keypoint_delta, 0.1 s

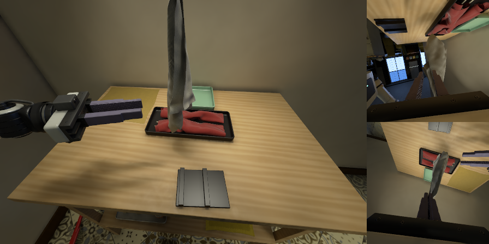R -4 -14 308, 19 72 67, -98 19 7, 2. L -115 215 279, 98 3 21, -21 0 98, 30. Base. Head 6 43. Camera 439, 0 68 73, 100 0 0

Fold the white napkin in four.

R498499502502501499511499499 L504500498501498499500498508 B500500500
